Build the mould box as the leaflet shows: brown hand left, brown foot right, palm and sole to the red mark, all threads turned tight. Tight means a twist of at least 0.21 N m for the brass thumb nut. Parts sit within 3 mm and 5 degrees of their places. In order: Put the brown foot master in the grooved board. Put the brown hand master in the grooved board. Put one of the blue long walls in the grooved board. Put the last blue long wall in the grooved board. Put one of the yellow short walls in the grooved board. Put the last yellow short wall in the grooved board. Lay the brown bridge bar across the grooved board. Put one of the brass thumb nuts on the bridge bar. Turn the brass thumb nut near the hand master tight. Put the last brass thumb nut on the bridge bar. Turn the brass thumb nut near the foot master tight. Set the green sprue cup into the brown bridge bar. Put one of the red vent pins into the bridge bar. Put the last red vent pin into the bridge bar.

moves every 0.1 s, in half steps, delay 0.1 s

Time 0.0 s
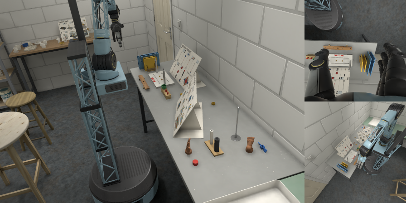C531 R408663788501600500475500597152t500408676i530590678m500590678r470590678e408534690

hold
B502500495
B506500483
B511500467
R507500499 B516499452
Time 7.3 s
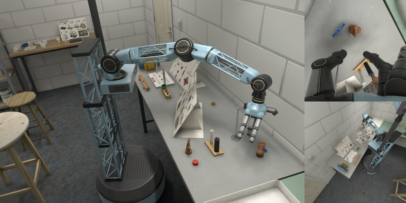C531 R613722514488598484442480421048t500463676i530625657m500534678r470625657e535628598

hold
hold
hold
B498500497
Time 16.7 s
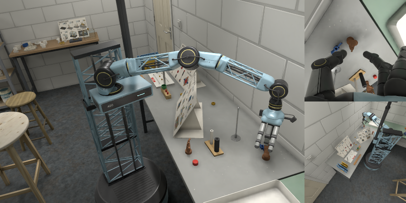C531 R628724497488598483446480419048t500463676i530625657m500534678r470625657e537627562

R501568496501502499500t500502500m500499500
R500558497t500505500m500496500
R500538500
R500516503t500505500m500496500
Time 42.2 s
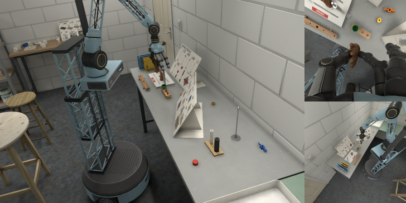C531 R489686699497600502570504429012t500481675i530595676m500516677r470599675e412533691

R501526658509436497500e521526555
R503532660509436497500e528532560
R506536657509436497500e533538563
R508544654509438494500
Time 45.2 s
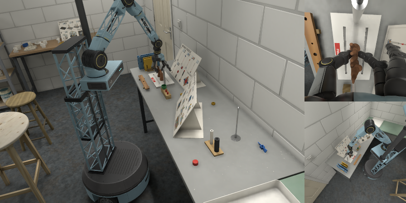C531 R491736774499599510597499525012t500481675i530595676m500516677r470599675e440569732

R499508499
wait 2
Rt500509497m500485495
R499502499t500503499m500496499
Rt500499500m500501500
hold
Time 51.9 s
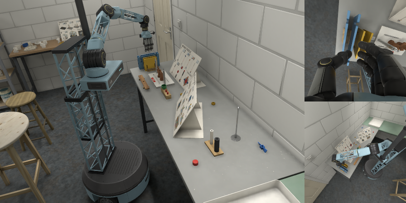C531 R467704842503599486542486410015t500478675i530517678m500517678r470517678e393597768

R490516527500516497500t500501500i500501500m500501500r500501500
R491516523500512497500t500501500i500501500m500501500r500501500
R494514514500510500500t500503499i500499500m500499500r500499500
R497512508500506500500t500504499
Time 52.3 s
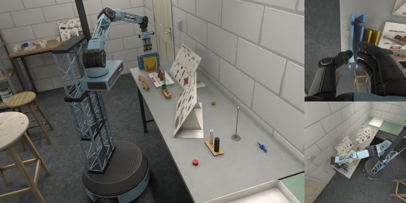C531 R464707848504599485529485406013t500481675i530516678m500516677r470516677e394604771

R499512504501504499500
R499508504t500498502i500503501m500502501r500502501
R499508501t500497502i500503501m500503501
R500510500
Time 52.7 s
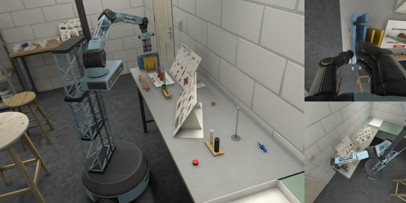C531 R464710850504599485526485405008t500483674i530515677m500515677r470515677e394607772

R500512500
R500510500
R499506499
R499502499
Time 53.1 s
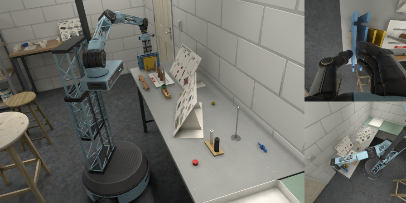C531 R464712850503599486526485405013t500481676i530517678m500517678r470517678e394608773

hold
hold
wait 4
R499520499499500499500
R499540499t500502500i500498500m500498500r500498500e493528510
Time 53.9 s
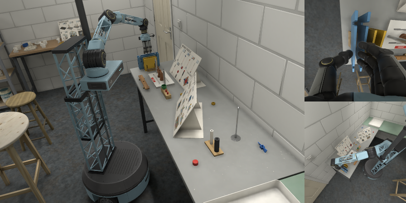C531 R464713850503599486526485405013t500481676i530517678m500517678r470517678e394608773

R499542499t500505500i500495500m500495500r500495500
R501528499
R501514496t500505500i500495500m500495500r500495500
Rt500501500i500498500m500495500r500494500
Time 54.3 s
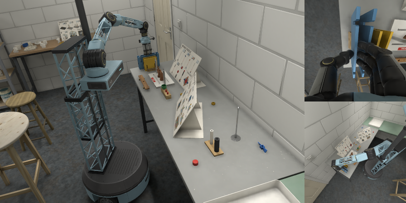C531 R464720850504599485526484405006t500484676i530514678m500514678r470514678e394613774

Rt500504498i500498499m500498499r500497499
Rt500512494i500494497m500495497r500495497
Rt500519491i500491496m500492496r500492496
Rt500520491i500490496m500491496r500490496
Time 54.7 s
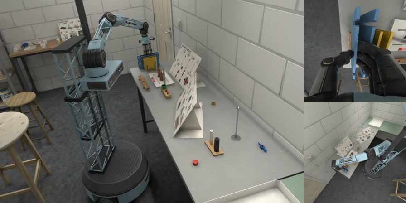C531 R464721850504599485526484405004t500485676i530512678m500512678r470512678e394613774

Rm500491496r500490496
hold
R500498500m500490496
R500486500
R500472500
R500464500
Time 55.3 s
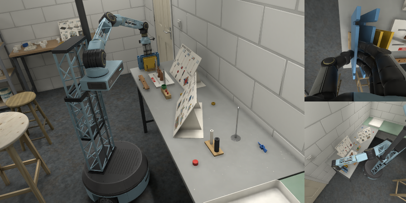C531 R464720850504599485526484405002t500486675i530512678m500512678r470512678e394613774

R499464499
R500464500
R500462500
R500448497
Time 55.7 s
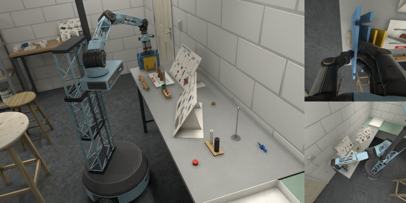C531 R464713850504599485526485405002t500486675i530512678m500512678r470512678e393609773

R500428497
R500404500
R500394500e499462484
R500408500
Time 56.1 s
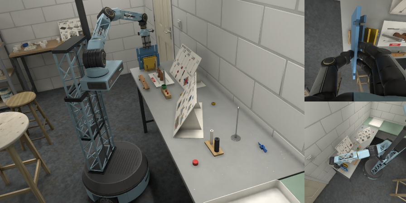C531 R464698850504599485526485405002t500486675i530512678m500512678r470512678e393601770

R500432497
R504450490499496501500
R510458479499490501500
R524456456503476503500
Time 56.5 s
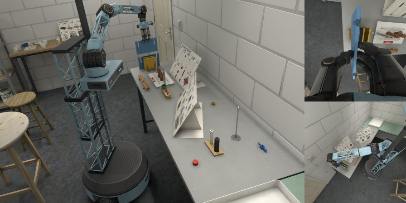C531 R464682849504599485527485405002t500486675i530512678m500512678r470512678e393595767

R537452430503462506500
R552454404504448507500
R559464392504440507500e512412438
R562476386504438507500
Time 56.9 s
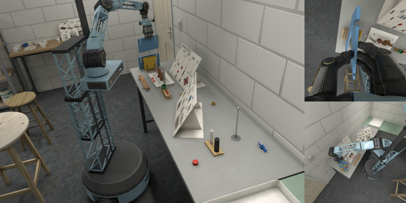C531 R472673835504599489552488416002t500486675i530512678m500512678r470512678e394579758

R562486386503436506500
R563496385504436504500
R562504383504436504500
R562514383506436503500
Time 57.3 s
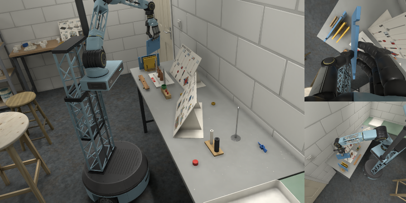C531 R486670810503600494586494449002t500486675i530512678m500512678r470512678e401562743

R560526387506438503500e547460440
R559538394504442501500
R552548404503448500500
R542550425503460500500
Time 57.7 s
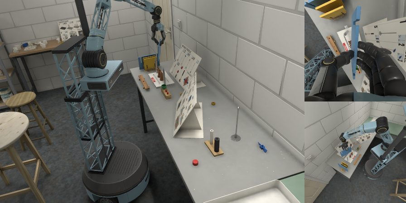C531 R499676786502600500600498494002t500486675i530512678m500512678r470512678e412553730

R527544448503472500500
R516536468501480499500
R512536477501486499500
R510556479501490499500
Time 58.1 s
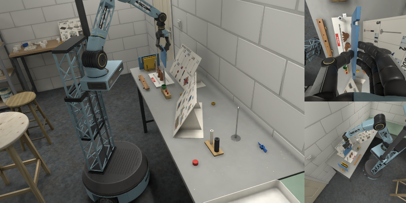C531 R506686774502600502598497518002t500486675i530512678m500512678r470512678e421553725

R512582477500490500500e534528517
R506598486500492500500e537538526
R497600491e534542529
R492578494e525532523
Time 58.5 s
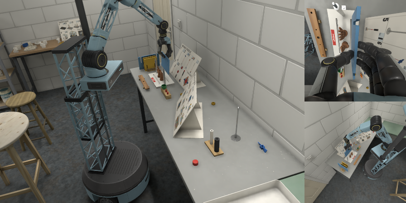C531 R508703770502600502597497526002t500486675i530512678m500512678r470512678e428559728

R489550497e514520514
R493522499e506508506
Re500502500
R499498499
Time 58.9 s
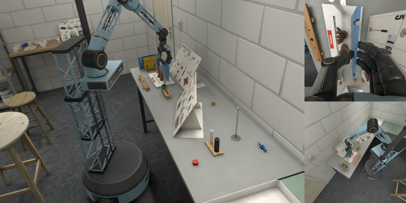C531 R506715769502600502597497526002t500486675i530512678m500512678r470512678e432564732

hold
hold
hold
hold
R499502499501500501500
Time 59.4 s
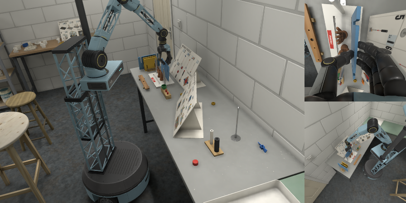C531 R506715769502600503597497526002t500486675i530512678m500512678r470512678e432564732

R499506499
R501510499501500504500
R501508499
R501506499
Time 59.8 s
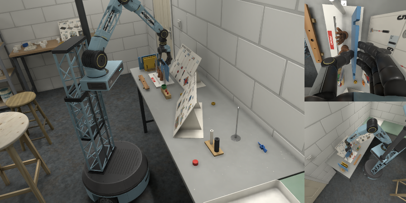C531 R506717769500600503597499526002t500486675i530512678m500512678r470512678e433565732

R501502501
R504500501
R506502500
hold
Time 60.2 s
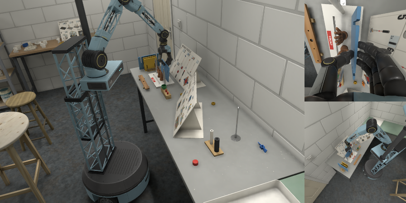C531 R507718769500600503597499526002t500486675i530512678m500512678r470512678e434566732

R497500497501500496500
R493500496503500494500
R490500493503500494500
R490500493501500493500
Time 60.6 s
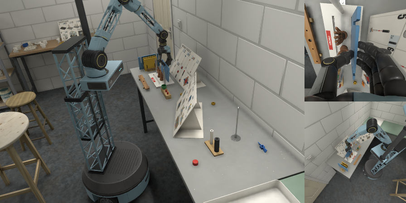C531 R506718769503600504597496526002t500486675i530512678m500512678r470512678e434565732

R489500494501500493500
R487500493501500493500
R489500494500500492500
R489500497500500492500
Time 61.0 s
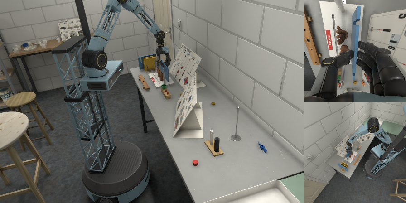C531 R504719767508600505596491526002t500486675i530512678m500512678r470512678e431562731

R489502503499500493500t500517492i500490496r500489495
R494504503497500494500
R497506506497500497500
R499506504497500500500
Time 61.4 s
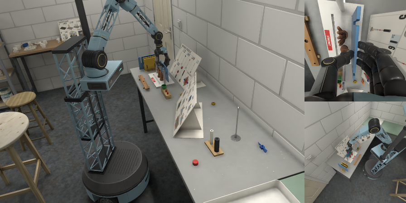C531 R502720768513599504596486526002t500486675i530512678m500512678r470512678e427562732

R499504501
hold
hold
hold
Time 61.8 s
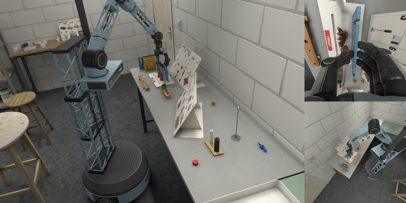C531 R502720768513599504596487526003t500486675i530512678m500512678r470512678e427563734

R500502500t500512495i500493497m500494498r500493497
Rt500503499i500498499m500499499r500498499
Rt500499500i500501500m500501500r500501500
hold
Rt500499500i500501500m500501500r500501500
Rt500499500i500501500
Rt500496500i500504500m500504500r500504500
Rt500493500i500506500m500506500r500507500
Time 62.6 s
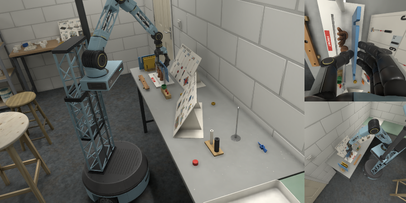C531 R502721768513599503596487526007t500484676i530514678m500514678r470514678e427563734

Rr500506500
hold
Rm500502500
hold
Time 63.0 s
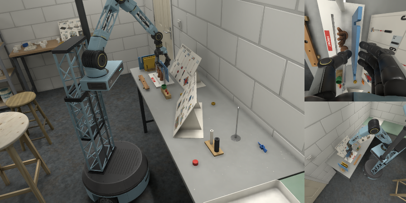C531 R502721768513599503596487526019t500478676i530520678m500520678r470520678e427563734

hold
hold
hold
R500478500t500502500i500497500m500498500r500498500
R500456500i500499500m500499500r500499500
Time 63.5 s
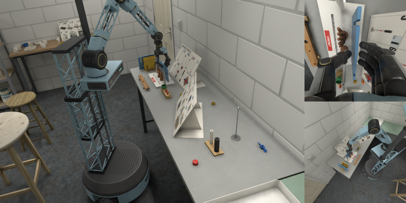C531 R502721768513599503596487526020t500477676i530520678m500521678r470520678e427563734

R497454503500502500500t500506498i500497499m500497499r500497499
R493464510500506500500t500502500i500499500m500498500r500498500
R486460531501518501500t500503499i500498500e457494517
R475452552500532503500t500499501i500500501m500500501e440500531
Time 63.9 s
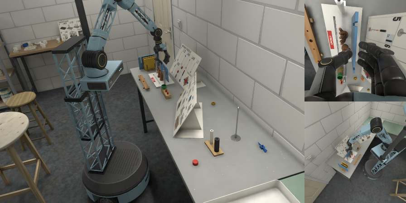C531 R502712769513599504596487524014t500481675i530518678m500518677r470518678e422559732

R461452575499546504500t500501500i500499500
R457456590499554504500t500499501i500501500m500499500
R454464599500560503500i500500499m500499500
R450472603499562501500
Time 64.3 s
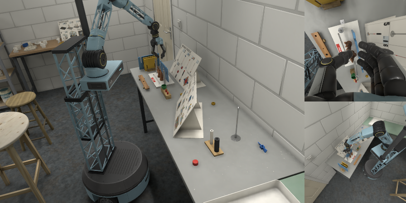C531 R494702784511599500599489492014t500481675i530517678m500518678r470517678e408561740

R448478604499564501500
R448486607499566501500i500500501e441564563
R451492601497562500500
R454500593497554500500
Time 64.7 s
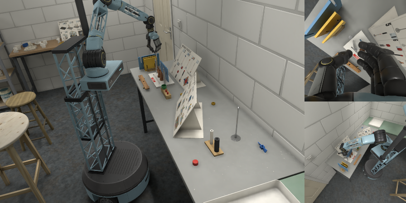C531 R483696807509599494584490446014t500480676i530517678m500517678r470517678e395571752

R458506583499552499500e485554539
R461514580499552499500e500552534
R460522582499550499500e500562537
R464532575497546497500e504564535
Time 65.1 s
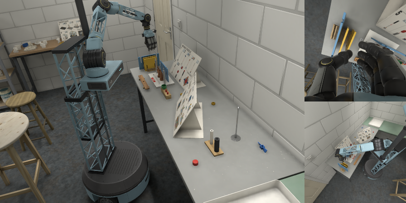C531 R473697826506599489555487418014t500480676i530517679m500517678r470517678e390584762

R470540561499538499500e515552527
R481542541500526500500e517542520
R491536523501514499500e510530513
R494532511501508499500e503522509
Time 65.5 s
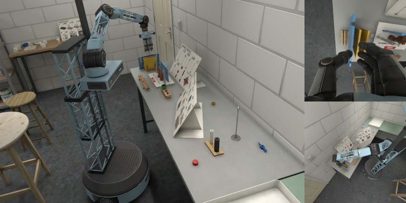C531 R467705840504599485530485406014t500480676i530517678m500517678r470517678e392597769

R496534504
R499530501
hold
hold
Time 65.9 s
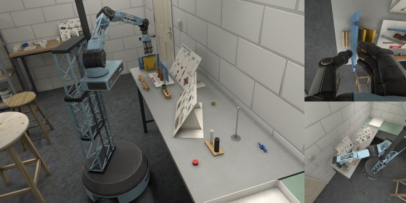C531 R466712842504599485526485405014t500480676i530517678m500517678r470517678e392602770

hold
hold
hold
hold
hold
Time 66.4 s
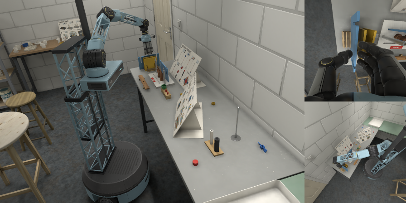C531 R466713842504599486526485405014t500480676i530517678m500517678r470517678e392602770

hold
R500522497
R500540494501502501500t500502500i500497500m500498500r500498500
R500542497t500505500i500494500m500495500r500495500
R501528499t500505500m500495500
